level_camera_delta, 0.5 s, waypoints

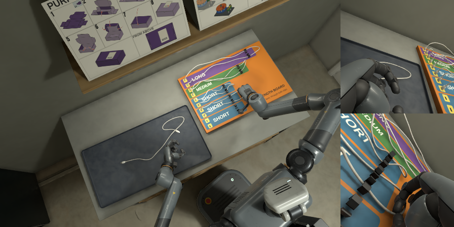R 346 1482 543, 19 98 9, -41 0 91, 0, tips 18 38 107, 24 52 109, 6 44 67, -13 42 60. L -18 1425 243, 73 53 44, 61 -19 -77, 10, tips 17 -28 107, 26 -64 109, 6 -44 75, -13 -40 67. Base. Camera 1508, -5 96 29, 100 5 0

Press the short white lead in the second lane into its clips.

R500500500500500500510t500491500i501516500m500500508r500498507 L500500500500500500501t500500500i500500500m500500499r500500500 B500500500
